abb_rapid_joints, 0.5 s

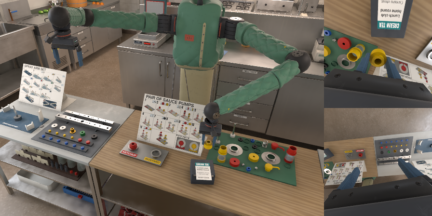R joints 107 56 -93 79 97 -103 23, 863 -518 582, 0 0 -100, 0 -100 0, 110. L joints 88 39 -111 99 85 -68 61, 780 175 153, -1 0 -100, 0 -100 0, 44. Torso joints 775. Base. Camera 1820 172 1044, -81 -20 -55, -24 97 0
T_ROB_R: MoveAbsJ [107.1,56.2,-92.5,78.7,96.8,-103.0,23.0], vmax, fine, tool0;
T_ROB_R: g_MoveTo 110.0;
T_ROB_L: MoveAbsJ [88.4,39.5,-111.4,98.7,84.8,-68.0,60.6], vmax, fine, tool0;
T_ROB_L: g_MoveTo 44.4;
Set_torso [775.2];
Set_base [0.0,0.0,0.0];

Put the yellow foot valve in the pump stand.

T_ROB_R: MoveAbsJ [107.3,56.1,-92.4,78.7,96.9,-103.2,23.1], vmax, fine, tool0;
T_ROB_L: MoveAbsJ [86.6,27.8,-110.3,93.5,84.8,-68.1,67.4], vmax, fine, tool0;
T_ROB_L: g_MoveTo 34.7;
Set_torso [773.9];
